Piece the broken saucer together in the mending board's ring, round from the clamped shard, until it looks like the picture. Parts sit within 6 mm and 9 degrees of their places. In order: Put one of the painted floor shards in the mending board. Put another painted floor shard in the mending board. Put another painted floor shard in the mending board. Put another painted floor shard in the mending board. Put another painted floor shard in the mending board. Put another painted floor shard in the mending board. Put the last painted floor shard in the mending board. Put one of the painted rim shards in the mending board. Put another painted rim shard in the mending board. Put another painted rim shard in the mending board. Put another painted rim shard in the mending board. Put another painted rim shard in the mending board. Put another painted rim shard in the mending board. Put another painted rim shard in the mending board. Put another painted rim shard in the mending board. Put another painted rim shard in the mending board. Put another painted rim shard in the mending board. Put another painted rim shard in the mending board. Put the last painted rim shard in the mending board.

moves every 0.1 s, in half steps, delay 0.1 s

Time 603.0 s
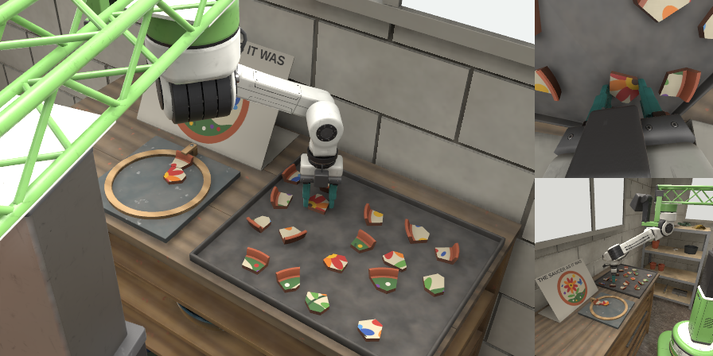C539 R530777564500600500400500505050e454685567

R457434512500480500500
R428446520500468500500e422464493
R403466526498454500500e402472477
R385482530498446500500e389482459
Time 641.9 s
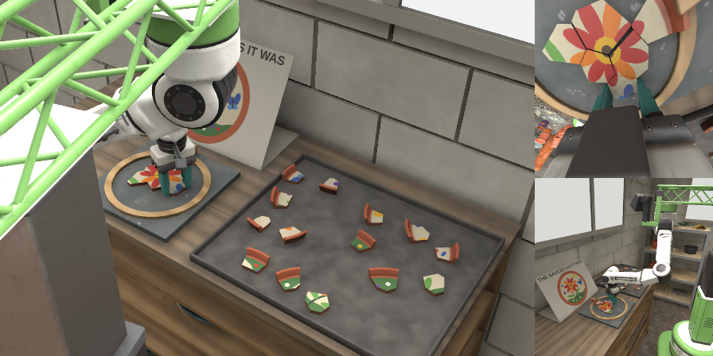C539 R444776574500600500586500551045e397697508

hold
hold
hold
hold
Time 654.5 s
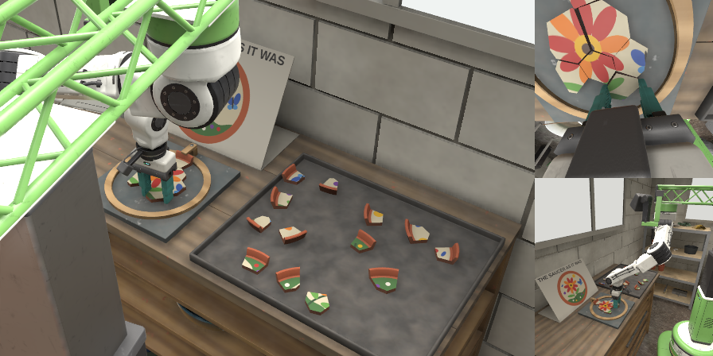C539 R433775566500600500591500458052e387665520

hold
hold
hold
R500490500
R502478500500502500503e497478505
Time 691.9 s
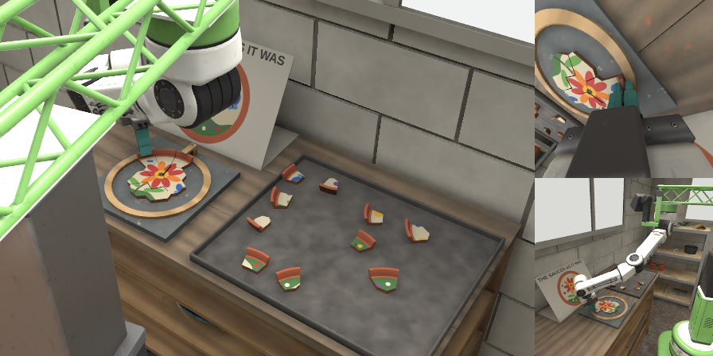C539 R421773605512595472462530587008e414689544

R500500500500500500507
hold
hold
hold
hold
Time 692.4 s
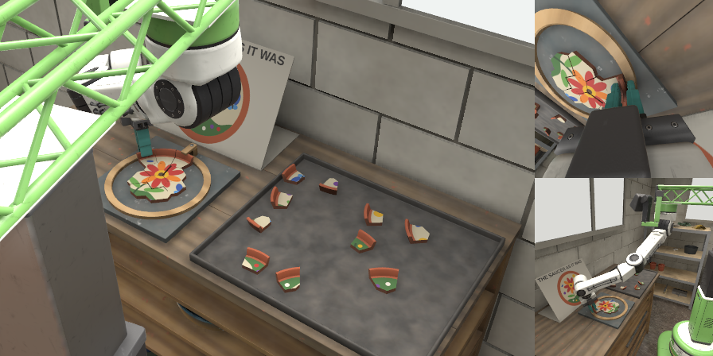C539 R421773605512595472462530587015e414689544

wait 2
R500492502
R501480504500500500508
R503460508502502500500
R513448508502504502500
R542454498506510503500
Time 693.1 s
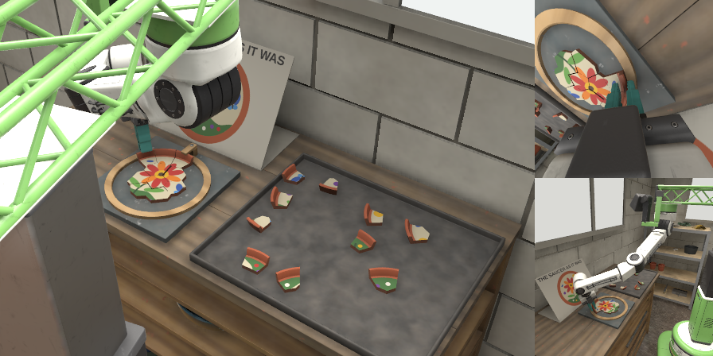C539 R421769606512595473462530588017e413687543

R572468484508516503500
R597480472511522505500e484510474
R612488466513524504500e491512481
R620492463514524502500e500516488
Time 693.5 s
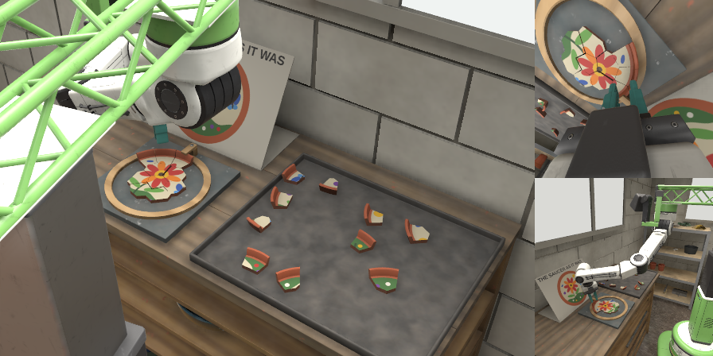C539 R432761605508597477469524592023e408688539

R622494463514524502500e510516497
R620494463514526502500e517516506
R620496463514526500500e524516513
R620498463514524500500e531516520
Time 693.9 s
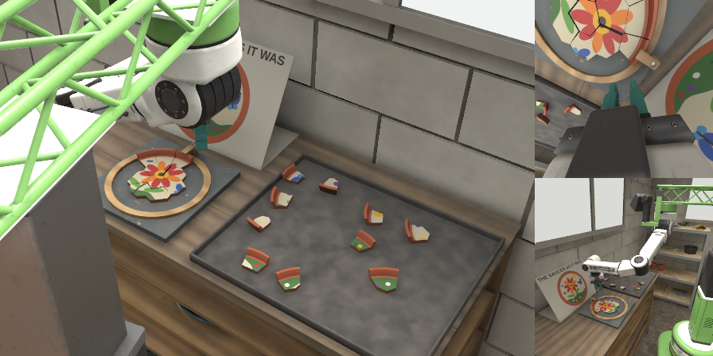C539 R461760596501599489489511599023e410691538

R618500465514524500500e538516525
R620502465514526498500e544518528
R620502463514526498500e551516531
R620504463516524498500e557516532
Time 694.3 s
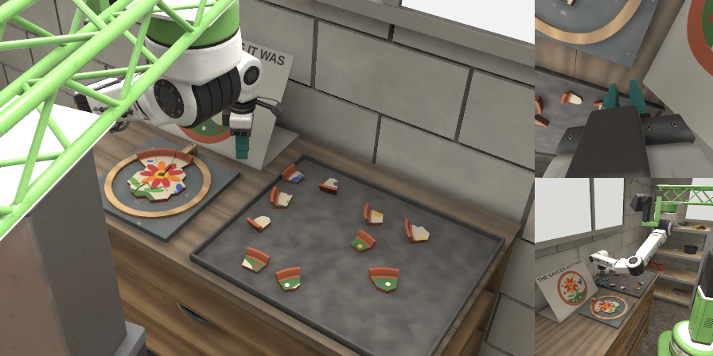C539 R487760588500600500508501600023e418694543

R620506463516524496500e563516534
R620508463516526496500e569518533
R616508466514526496500e575516530
R609510469513522494500e572516524
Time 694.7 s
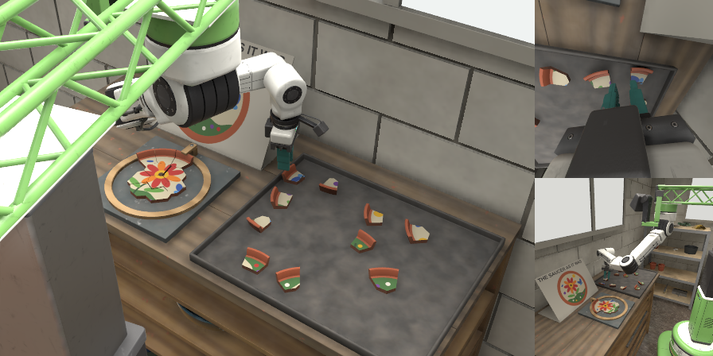C539 R513761580503599511526489596023e432698550

R595516473511520494500e565514517
R568528482508514497500e549516507
R540536495506508497500e532516500
R518530500
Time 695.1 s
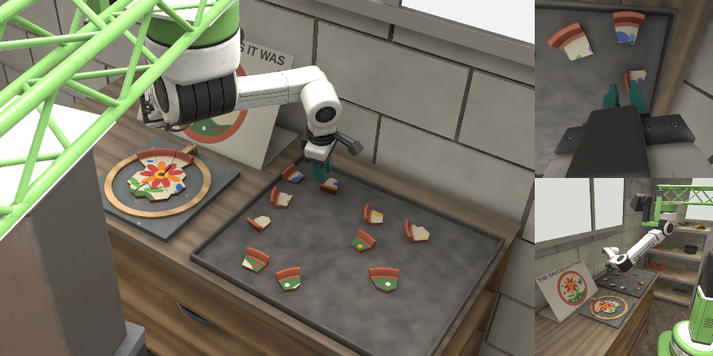C539 R533765575507598518540481590023e446701555

R506518503
R502510502
hold
hold
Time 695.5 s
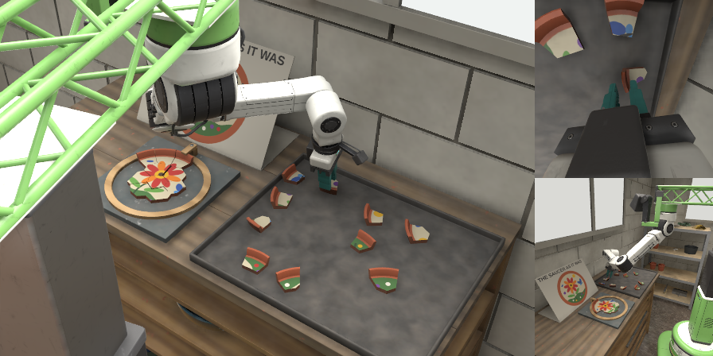C539 R536770575509598519541479589023e448703554

hold
R498510502
R499520504
R501522506
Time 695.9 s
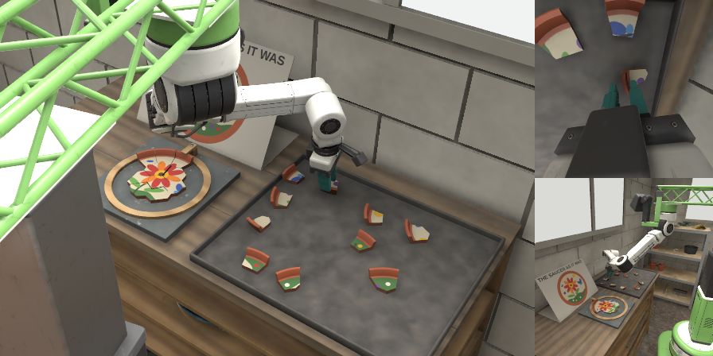C539 R535772575509598519541479589023e448704553

R501518506
R501512504
R500510502
R502506500
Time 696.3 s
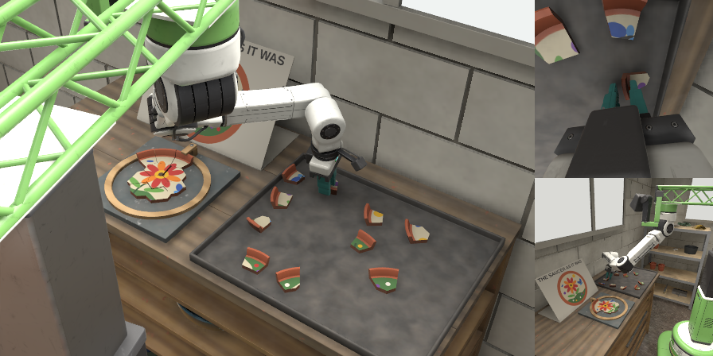C539 R536775576509598519541479589023e449705552

hold
hold
R500498500500500500477
hold
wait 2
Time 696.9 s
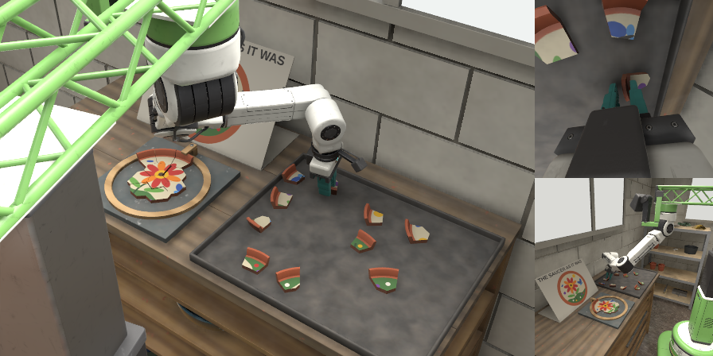C539 R536776576509598519541479589023e449705552

hold
hold
hold
hold
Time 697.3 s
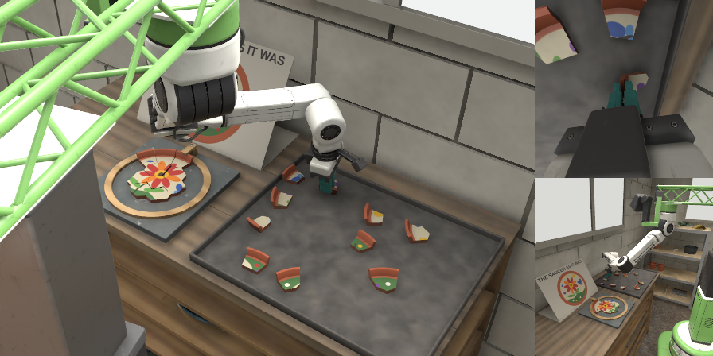C539 R536775576509598520540479589008e449705552

R500494498
R498480498e497488508
R494454501498502500500e490476516
R484434502500506500500e476468517
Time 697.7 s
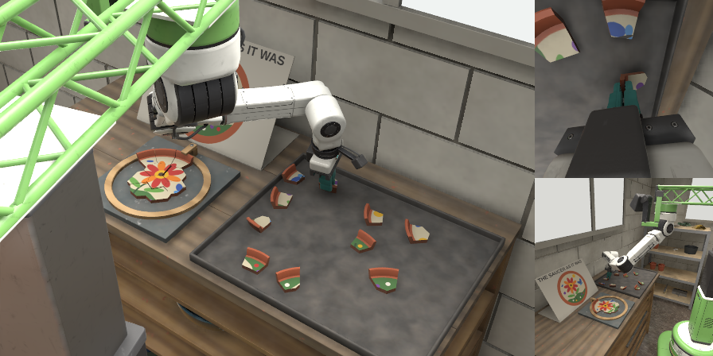C539 R536772576509598519541479589008e449704553

R456432506500518500500
R425442514502532500500
R398462520502544498500e388450481
R380480521502550500500e379444468
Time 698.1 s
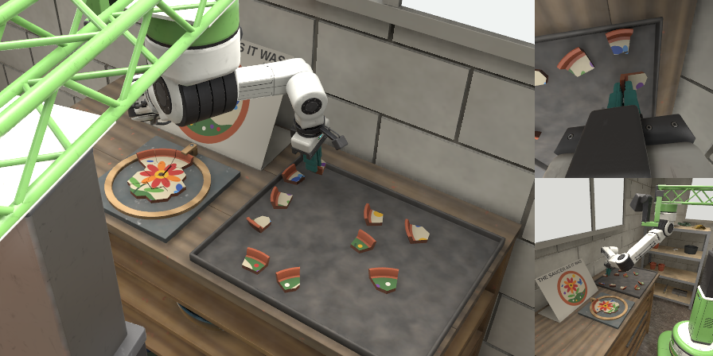C539 R524759578513597518556478580008e438697555

R372490522500554500500e381442456
R370492522500556498500e392442446
R370494522500554498500e403444443
R372494522502554498500e417450441
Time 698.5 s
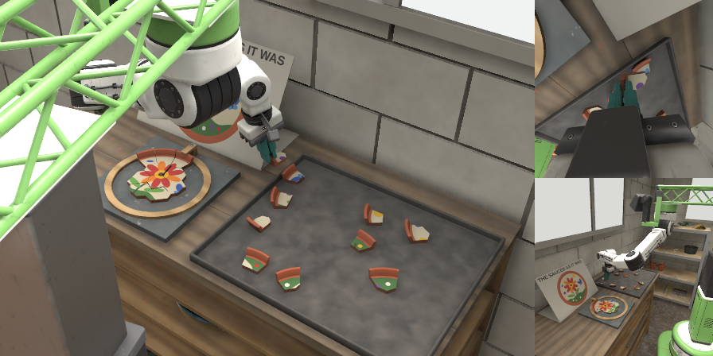C539 R496757583520597512582477552008e413684546

R372496524502556498500e431458441
R372498524500556498500e446468445
R372500522499554496500e459478451
R372502522501556496500e470486460
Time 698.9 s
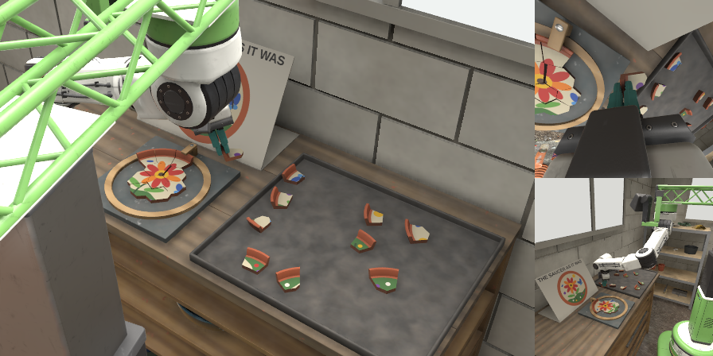C539 R472756587525597505595475520008e398675533

R372504522502556498500e480492470
R374506523500556498500e490496485
R374506522500556498500e498496498
R372508522500556498500e503494508
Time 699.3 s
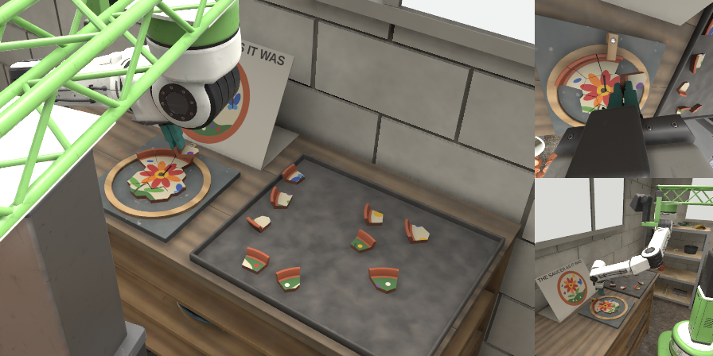C539 R441757593527596492593472476008e393673527

R376510521500554500500
R384512520500550500500
R409520517500540500500
R437530511500530500500
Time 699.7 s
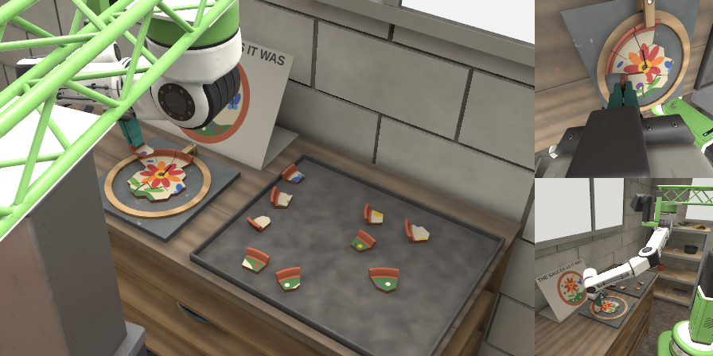C539 R415760597524595482577470444008e395673530

R469530506
R490524501500506502500
hold
R502504500
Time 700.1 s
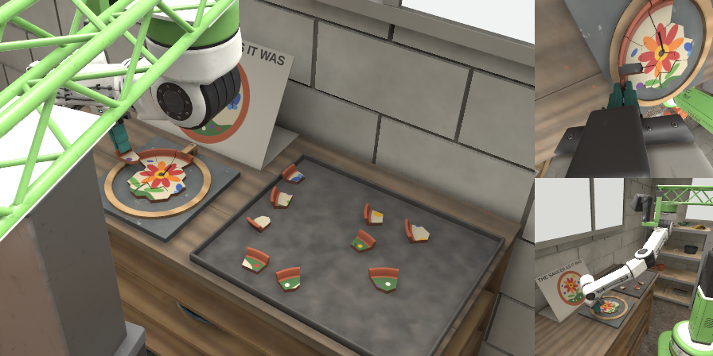C539 R409765598522595480571470436008e399677534

hold
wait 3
R502502500502500502500
R504506501505500505500
R504508501507500507500
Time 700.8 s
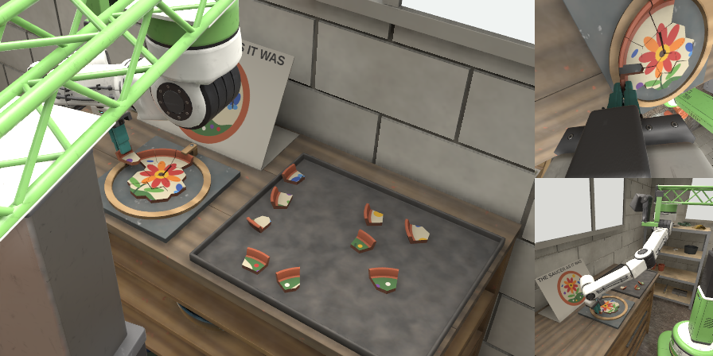C539 R409766598522596480571470436008e399677534

R504508501507500509500e491488491
R506506499507500509500
R504506499507500507500
R502510498
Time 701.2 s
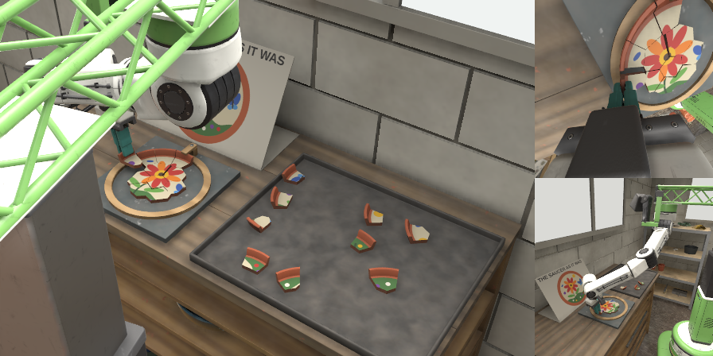C539 R410768599515598485572479434008e397675532

R502510500
R506508497
R506506497
R504508499495500495500
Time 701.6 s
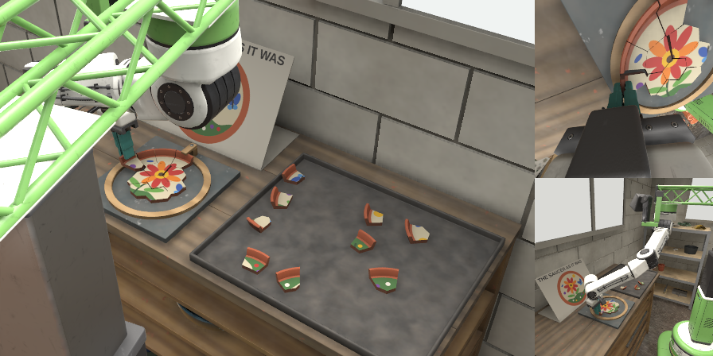C539 R411770598514598487573481434008e397676532

R500508502491500491500
R500508502490500489500
R498506502490500489500
R500504502
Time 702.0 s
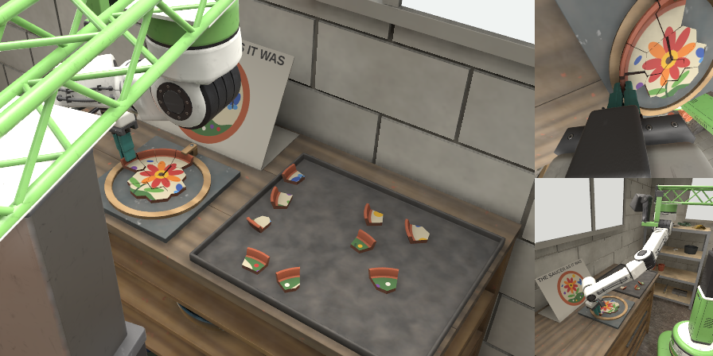C539 R411772599519596482572474435008e400679534

R502504500
hold
hold
hold
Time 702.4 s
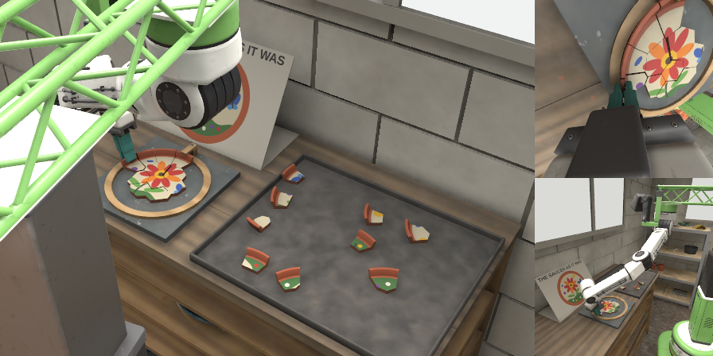C539 R411773599522595480571470436008e402681536

R500500500500500500510
R500500500500500500508
hold
hold
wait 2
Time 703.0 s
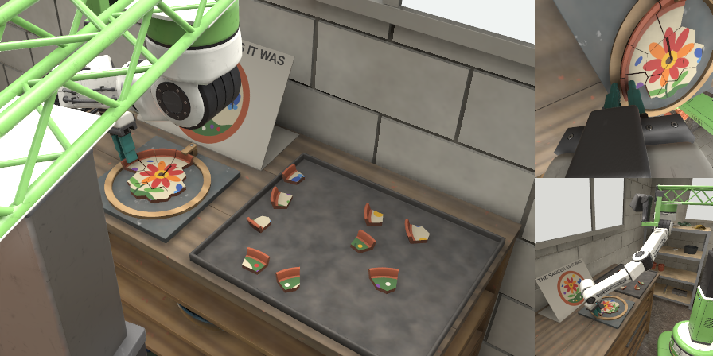C539 R411773599522595480571470436016e402681536

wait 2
R498490502
R497478505500500500507
R499460504
R510450501500496500500
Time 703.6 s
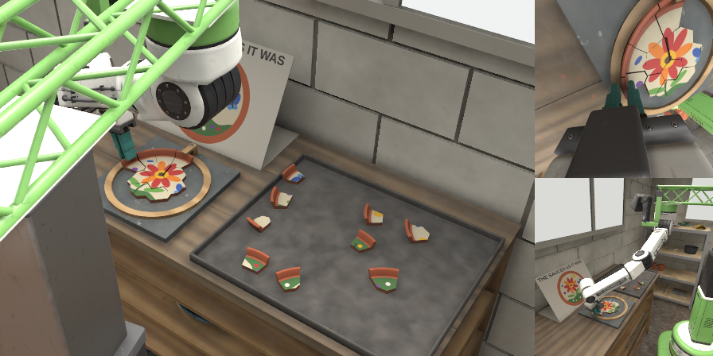C539 R411770599522595480571470436016e402680536

R541456490500490500500e475472481
R574472478500486500500e474480473
R600484466500482500500e478492471
R613490458500478498500e482500472
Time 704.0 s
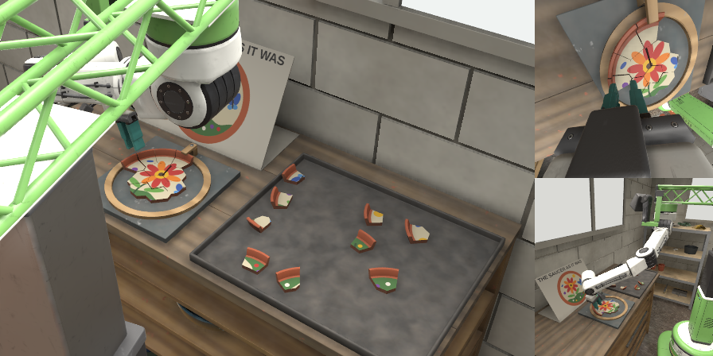C539 R419762597523596482575471440023e397674532

R619494457500476498500e489502481
R619496457500476498500e497506490
R619498457500478500500
R619500457500478500500
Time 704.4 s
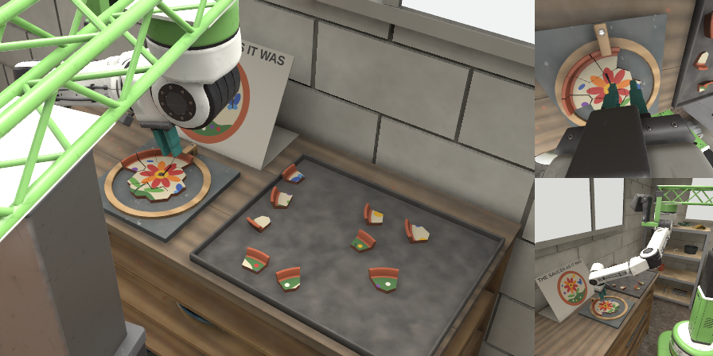C539 R444760588526596486584471454023e394674528

R621502457500476498500e516516516
R619504457500476498500e521516523
R619506457500478498500
R617508458498478500500
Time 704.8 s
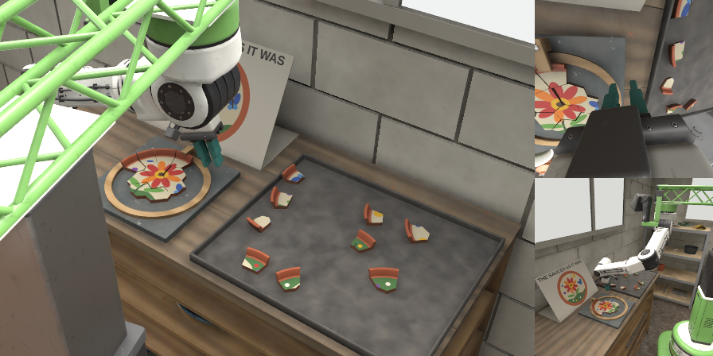C539 R470761579528596491590471469023e397677531

R610510461500478500500
R598514466500480498500e543532532
R573526476500486498500
R550536485500492500500
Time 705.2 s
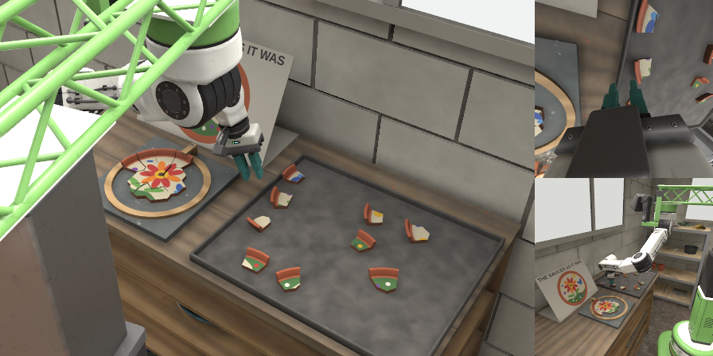C539 R493763571529595495594470484023e405684538

R527532492
R512520496
hold
R500502500
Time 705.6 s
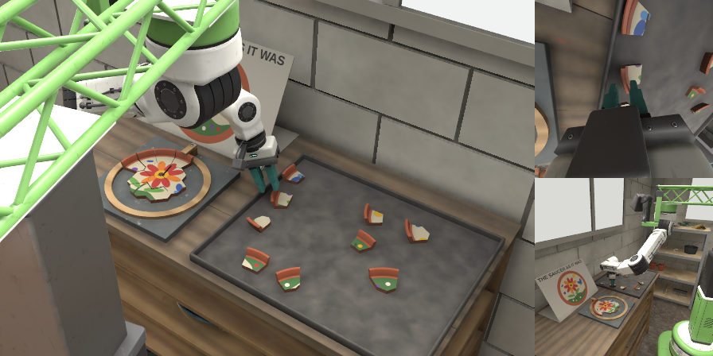C539 R501770569530595496595470487023e411690540

hold
hold
R502510500
R504520499
R506522499
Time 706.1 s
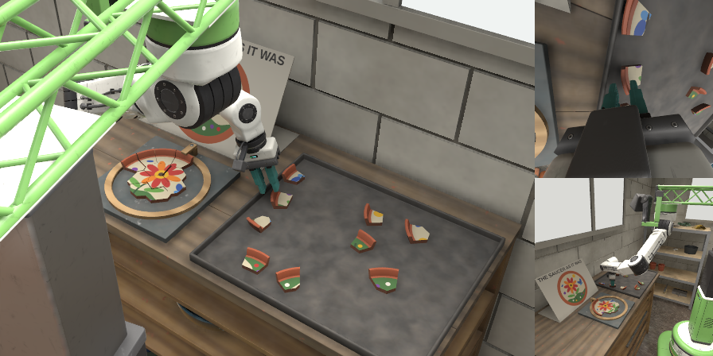C539 R501771569530595496595470487023e411690540

R506518499
R506514499
R504510499
R502506500
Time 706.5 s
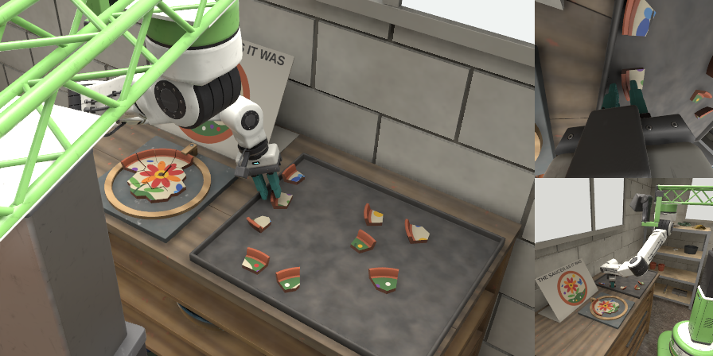C539 R502775569530595496595470487023e413693539

hold
hold
R500498500500500500477
hold
hold
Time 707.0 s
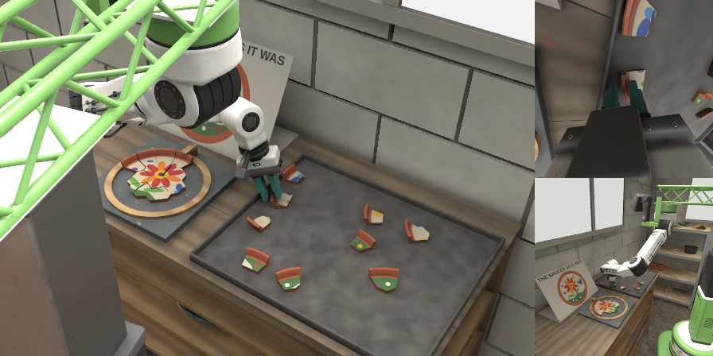C539 R502776569530595496595470487023e413693539

hold
hold
hold
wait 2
R500490500
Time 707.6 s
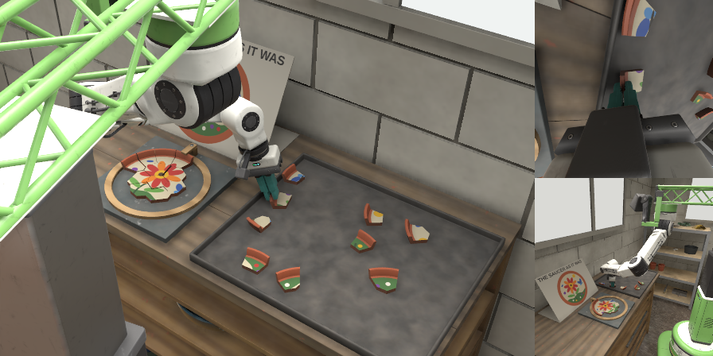C539 R502776569530595496594470487007e413693539

R498478500
R494454501e487472508
R484434502e477458507
R457432508500502500500
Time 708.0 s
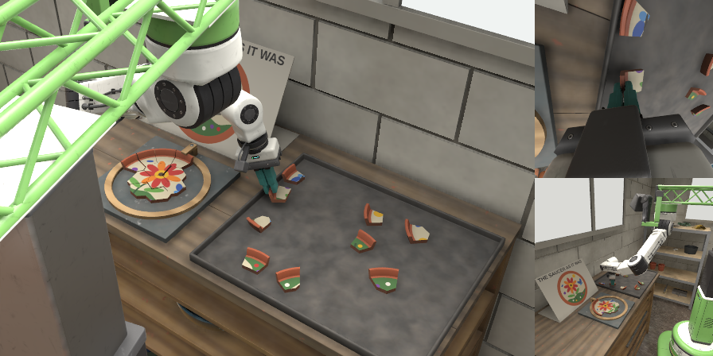C539 R501769569530595496595470487007e412690540

R427444512
R400464518498504500500
R382482520498506500500
R374490522500506500500e445466437
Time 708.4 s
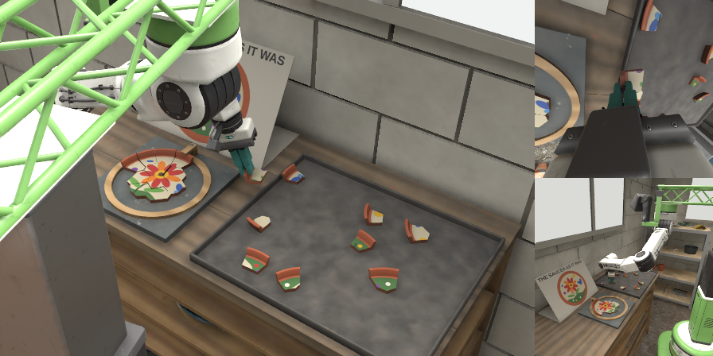C539 R484759572529596495594471485007e401681534

R372494522500504500500e453468440
R372496524500504500500e462476445
R372498522500506500500e471484450
R374500522500506500500e478488457
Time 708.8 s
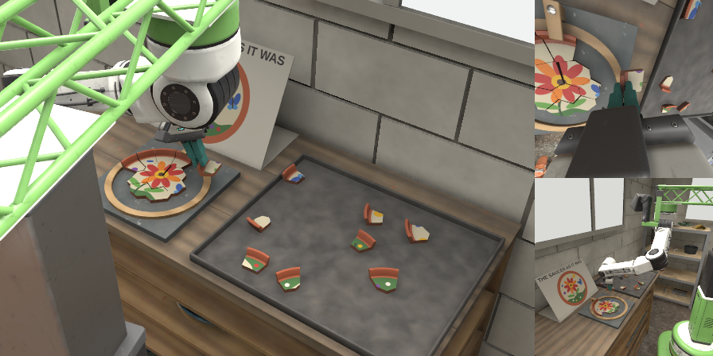C539 R456758577529595494594470481007e391674521

R372502522500504500500e483490466
R372504524500504500500e489494475
R374506523500506502500e494498485
R378508523e499500494
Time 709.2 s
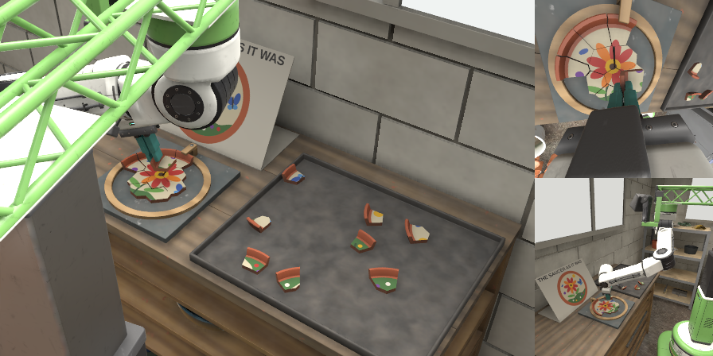C539 R428758582530595493593469478007e387673513

R384512520500504502500e503504504
R407522515500504500500e507510509
R437530511
R469530506
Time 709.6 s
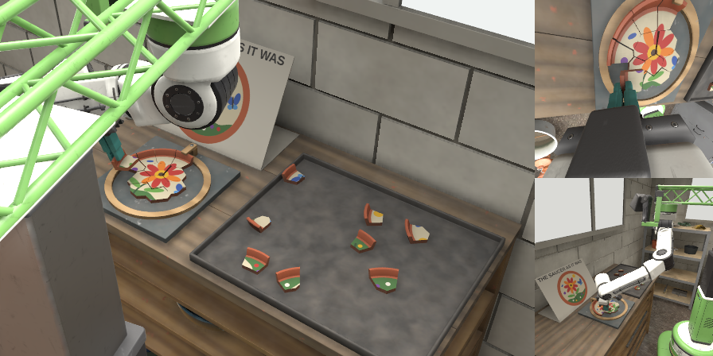C539 R406762586530595492592469475007e387674514

R490522503
R498512500
hold
hold
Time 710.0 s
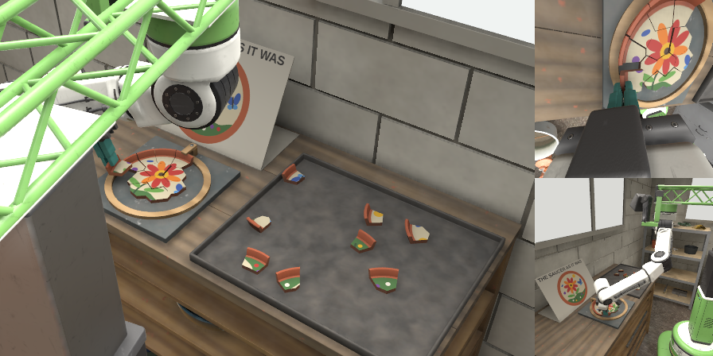C539 R403766586529595492592470475007e389677515

hold
R502500500501502504500
R504504501503502508500
R506508501504500512500
R504508501504500514500
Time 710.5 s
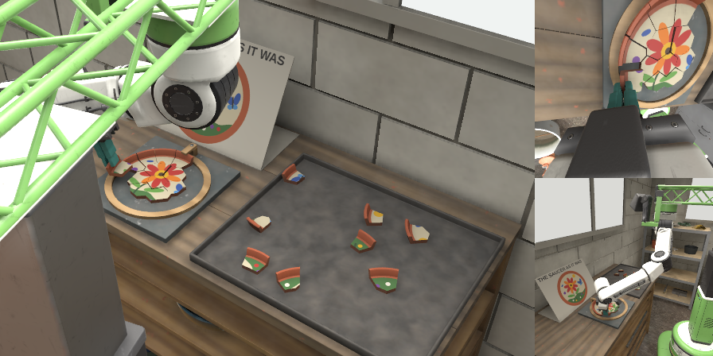C539 R404767586526596492593473474007e389676515

R504506501504500514500
R504508501503500510500
R504510499
R504510501
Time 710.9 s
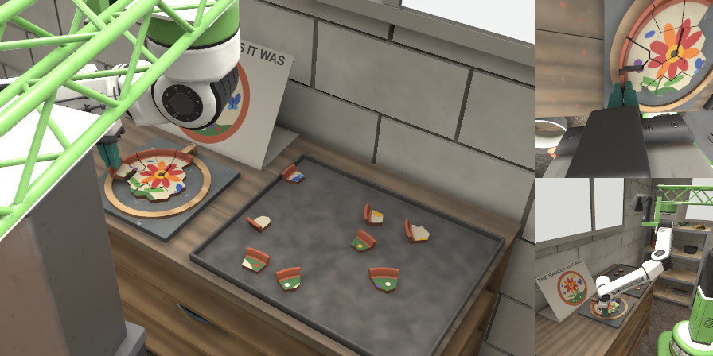C539 R405769587517598495595482474007e388675515

R504508501
R504506501
R502506502497500494500
R500508502496500486500
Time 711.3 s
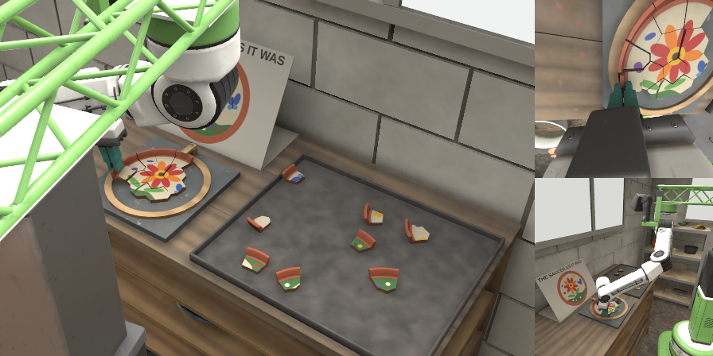C539 R406771587517598495595482474007e389676516

R498508500496500482500
R498508500496500484500e511516509
R500506502e507508507
R502504500e502502500
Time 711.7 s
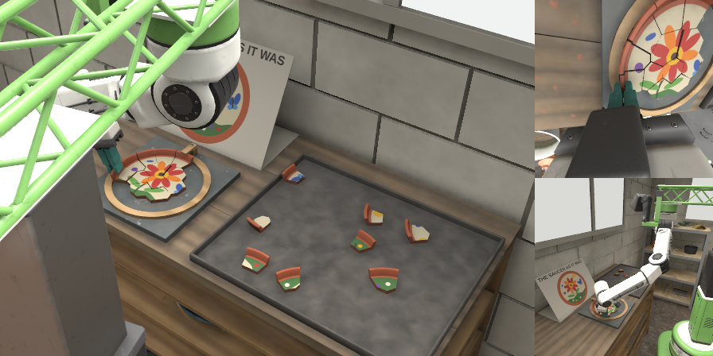C539 R405772587528596492592471474007e391681517

Re498496500
hold
hold
R500500500500500500510
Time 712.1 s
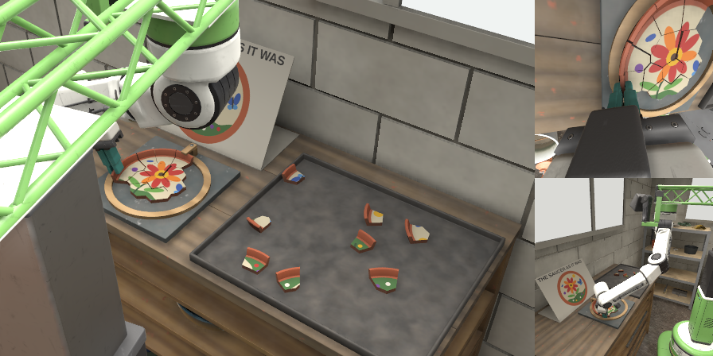C539 R406773587529595492592470474007e391680518

R500500500500500500507
hold
hold
hold
hold
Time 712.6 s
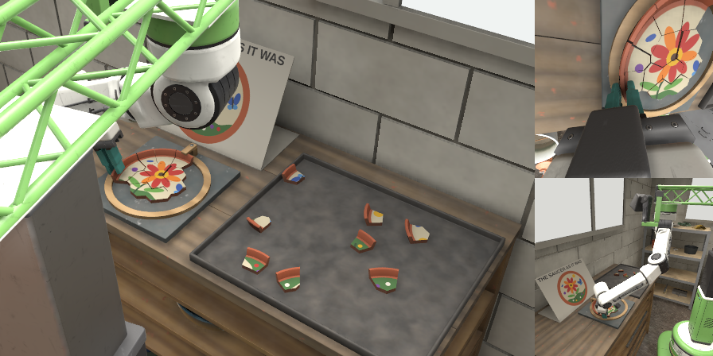C539 R406773587529595492592470474014e391681518

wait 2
R498490498
R496480499500500500508
R494462499500502500500
R501448494500508500500
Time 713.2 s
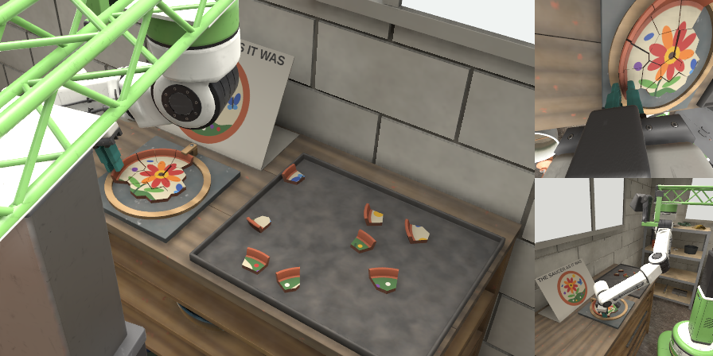C539 R405770587529595492592470474014e391679517

R527454476500518500500
R556470454500526500500e482476472
R581482440500532500500e484480472
R593488431500534498500e487484478
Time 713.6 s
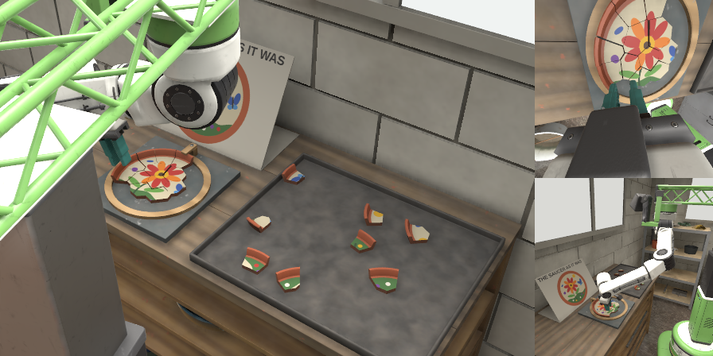C539 R413762581527596488587471461022e387674513

R601492427498536498500e492490485
R601492425498536500500e495490495
R601494425500538500500e499490504
R601496425500538498500
